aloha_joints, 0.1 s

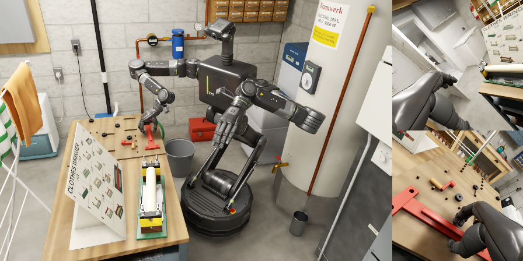R joints 94 50 -105 133 46 -98 120, 404 -215 30, 0 0 -100, 83 -56 0, 37, tips 15 21 124, 23 72 126, 6 73 125, -10 40 66, -22 39 59. L joints 94 72 -62 124 54 -83 59, 495 330 273, 34 7 -94, -92 -18 -34, 96, tips 15 12 123, 21 -106 124, 4 -106 125, -13 -107 122, -28 -104 102. Torso joints 241. Base. Camera 1239 829 881, -64 -54 -54, -66 75 3
[1.635, 1.257, -1.089, 2.168, 0.949, -1.456, 1.027, 1.00, 0.015, 0.012, 0.123, 0.021, -0.106, 0.124, 0.004, -0.106, 0.125, -0.013, -0.107, 0.122, -0.028, -0.104, 0.102, 1.633, 0.873, -1.827, 2.328, 0.805, -1.709, 2.088, 0.38, 0.015, 0.021, 0.124, 0.023, 0.072, 0.126, 0.006, 0.073, 0.125, -0.010, 0.040, 0.066, -0.022, 0.039, 0.059, 0.241, 0.000, 0.000, 0.000]

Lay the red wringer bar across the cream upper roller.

[1.635, 1.257, -1.089, 2.168, 0.949, -1.457, 1.027, 1.00, 0.015, 0.012, 0.123, 0.021, -0.106, 0.124, 0.004, -0.106, 0.125, -0.013, -0.107, 0.122, -0.028, -0.104, 0.102, 1.637, 0.867, -1.857, 2.323, 0.791, -1.693, 2.104, 0.29, 0.015, 0.025, 0.124, 0.023, 0.066, 0.126, 0.006, 0.068, 0.125, -0.010, 0.041, 0.066, -0.021, 0.039, 0.059, 0.241, 0.000, 0.000, 0.000]
